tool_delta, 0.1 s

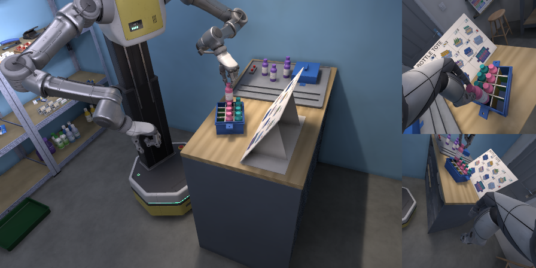R -278 719 845, 0 100 0, 93 0 37, 31, tips 13 18 134, 16 83 135, 7 47 80, -11 44 71. L 63 690 1231, 0 100 0, -64 0 77, 7, tips 16 -35 134, 17 -67 135, 7 -48 68, -11 -46 60. Base. Camera 1700, -7 62 78, 99 11 0

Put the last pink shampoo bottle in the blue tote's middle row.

R500500500500500500500t500500500i500500500m500500500r500500500 L499501510501500500493t500476491i504524490m500500500r500501501 B500500500
